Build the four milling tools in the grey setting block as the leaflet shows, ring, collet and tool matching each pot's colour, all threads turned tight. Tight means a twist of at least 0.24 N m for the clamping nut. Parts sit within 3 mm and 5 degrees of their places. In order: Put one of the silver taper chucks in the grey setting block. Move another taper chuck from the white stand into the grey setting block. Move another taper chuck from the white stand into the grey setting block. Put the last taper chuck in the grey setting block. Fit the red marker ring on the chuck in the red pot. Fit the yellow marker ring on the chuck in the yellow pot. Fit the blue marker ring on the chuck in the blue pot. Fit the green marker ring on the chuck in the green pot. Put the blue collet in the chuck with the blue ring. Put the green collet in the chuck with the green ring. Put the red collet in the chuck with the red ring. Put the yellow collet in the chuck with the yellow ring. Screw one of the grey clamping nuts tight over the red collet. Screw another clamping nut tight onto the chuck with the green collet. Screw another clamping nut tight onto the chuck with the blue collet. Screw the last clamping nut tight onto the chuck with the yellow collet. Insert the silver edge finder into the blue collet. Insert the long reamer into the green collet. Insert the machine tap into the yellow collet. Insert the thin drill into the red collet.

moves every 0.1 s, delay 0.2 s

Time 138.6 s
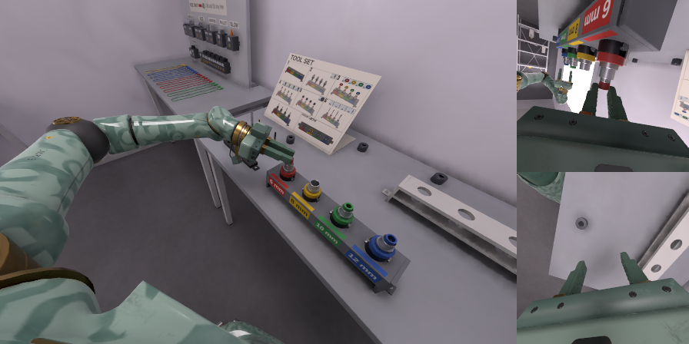C546 R613568242501600501528499596062e628539176 L522577336590525465536500593017e409553320 E523546

L500502500
hold
hold
L500500499500500500513
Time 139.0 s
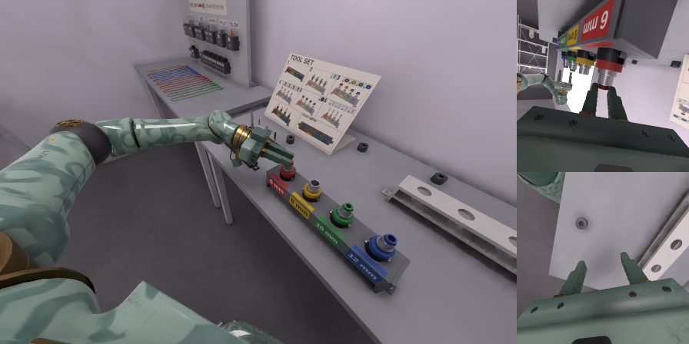C546 R613568242501600501528499596062e628539176 L522579336590525465536500593017e410554320 E523546

hold
hold
hold
hold
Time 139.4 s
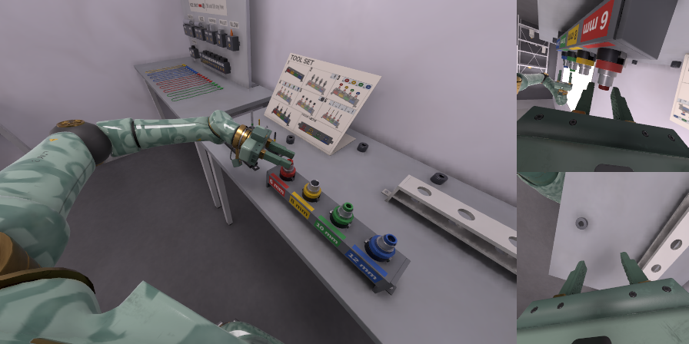C546 R613568242501600501528499596062e628539176 L522579336590525465536500593030e410554320 E523546

hold
L500490500
L499481501501500501504
L495478505503501505500
L489482511504502510500
L484490519505503514500
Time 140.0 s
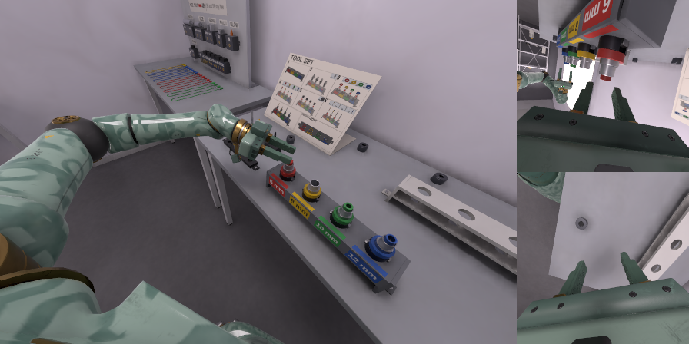C546 R613568242501600501528499596062e628539176 L522575336590527465536500593034e409552320 E523546

L480499524506504516500
L478505527507504517500
L478508527508504516500
L477510527508505516500
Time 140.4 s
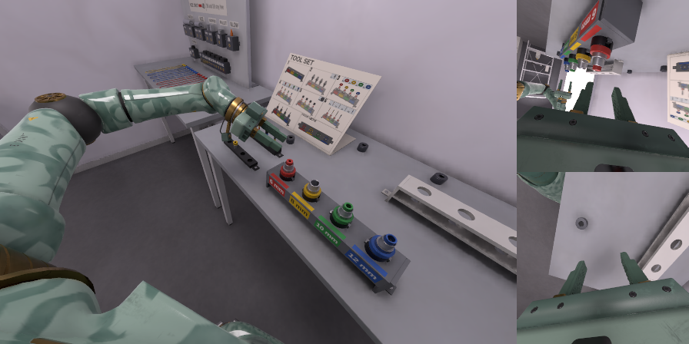C546 R613568242501600501528499596062e628539176 L514572345581547464540500591034e411542322 E523546

L477512526508505517500
L477512526509504517500e517482505
L478513526509504516500e518483504
L477513527509504516500
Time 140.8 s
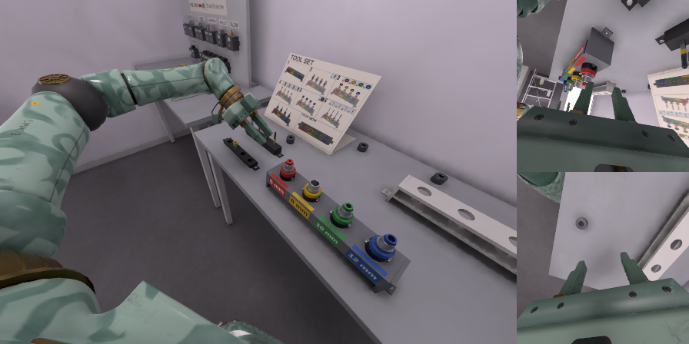C546 R613568242501600501528499596062e628539176 L505576357565569466546500589034e416536324 E523546

L477514527509504516500
L477515527510505516500
L478515526510505516500
L478515526510504516500
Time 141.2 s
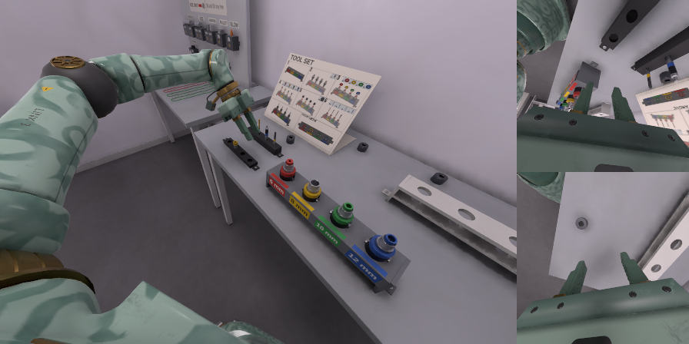C546 R613568242501600501528499596062e628539177 L495582368545585473551500586034e424530326 E523546

L478515526511504515500
L478516526511505515500
L478517526511505515500
L480518524510504514500
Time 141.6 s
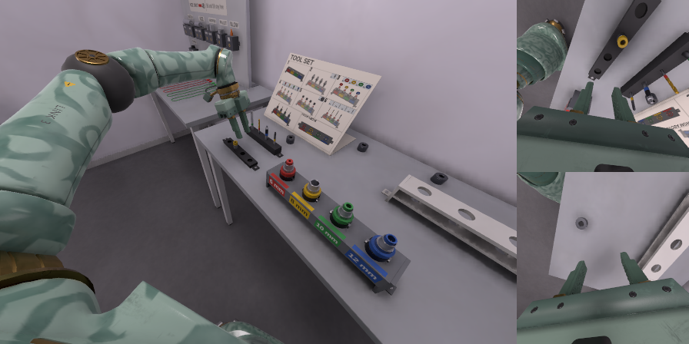C546 R613568242501600501528499596062e628539176 L486587378526595483555500583034e432528327 E523546

L483518521509503513500
L488515515508503510500
L493512508506502507500
L497507503
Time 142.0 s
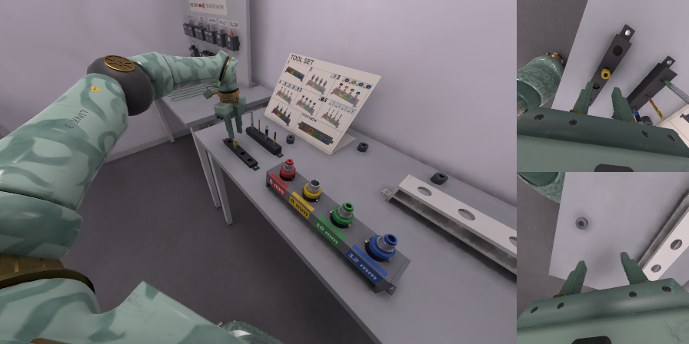C546 R613568242501600501528499596062e628539176 L477595389504600496560500580034e440530328 E523546

L499502501501501501500
L500500500
hold
L500501499
